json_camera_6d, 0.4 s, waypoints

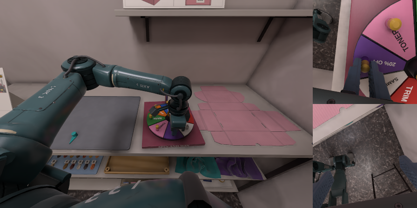R 471 113 249, 0 77 64, 96 17 -21, 110. L 75 114 446, 1 76 64, 3 -64 76, 14. Base. Head 16 40. Camera 1298, 0 -77 -64
{"right": {"position": [0.471, 0.113, 0.249], "rotation": [0.272, -0.618, 0.737, 0.962, 0.175, -0.209], "gripper": 0.110}, "left": {"position": [0.075, 0.114, 0.446], "rotation": [-1.000, -0.008, 0.026, 0.025, -0.645, 0.764], "gripper": 0.014}, "base": [0.000, 0.000, 0.000], "head": [0.275, 0.698]}

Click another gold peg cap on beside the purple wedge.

{"right": {"position": [0.471, 0.113, 0.249], "rotation": [0.272, -0.618, 0.738, 0.962, 0.175, -0.209], "gripper": 0.110}, "left": {"position": [0.075, 0.114, 0.446], "rotation": [-1.000, -0.005, 0.012, 0.012, -0.643, 0.765], "gripper": 0.029}, "base": [0.001, 0.000, 0.000], "head": [0.275, 0.698]}
